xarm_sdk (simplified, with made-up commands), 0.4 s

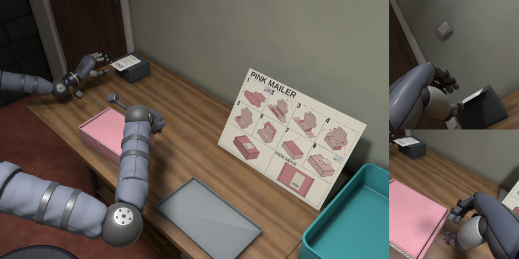R 556 -160 920, -9 37 -93, 97 24 0, 23, tips 15 25 124, 23 63 125, 6 64 125, -10 40 66, -21 39 59. L 739 306 879, 91 -3 -41, -41 1 -91, 26, tips 15 -27 124, 21 -67 125, 4 -68 125, -13 -68 121, -27 -70 109. Base. Camera 41 -922 1750, 52 53 -67, 71 -71 0
right.set_servo_cartesian([555.5, -159.9, 920.2, 179.9, -22.1, 104.0])
right.set_gripper_position(206)
right.move_thumb(15.3, 25.2, 124.3)
right.move_index(23.5, 63.0, 125.4)
right.move_middle(6.0, 63.9, 125.5)
right.move_ring(-9.7, 39.9, 66.2)
right.move_little(-21.4, 38.8, 59.4)
left.set_servo_cartesian([738.9, 306.0, 878.6, -114.2, -0.2, -91.7])
left.set_gripper_position(228)
left.move_thumb(14.6, -26.7, 124.4)
left.move_index(20.6, -67.2, 125.5)
left.move_middle(3.9, -67.7, 125.1)
left.move_ring(-12.9, -68.1, 121.3)
left.move_little(-27.0, -70.3, 109.4)
base.move(0.0, 0.0, 0.0)

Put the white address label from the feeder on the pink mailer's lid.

right.set_servo_cartesian([555.4, -159.8, 920.2, 179.9, -22.1, 104.0])
right.set_gripper_position(83)
right.move_thumb(15.3, 32.6, 124.4)
right.move_index(23.5, 56.4, 125.4)
right.move_middle(6.0, 55.9, 125.5)
right.move_ring(-9.7, 40.0, 66.4)
right.move_little(-21.0, 38.8, 58.6)
left.set_servo_cartesian([742.6, 305.4, 874.4, -114.2, -0.2, -91.4])
left.set_gripper_position(232)
left.move_thumb(15.1, -27.0, 124.6)
left.move_index(20.6, -67.4, 125.5)
left.move_middle(3.9, -67.9, 125.2)
left.move_ring(-12.9, -68.7, 121.3)
left.move_little(-27.1, -70.6, 109.4)
base.move(-0.1, 0.0, 0.0)
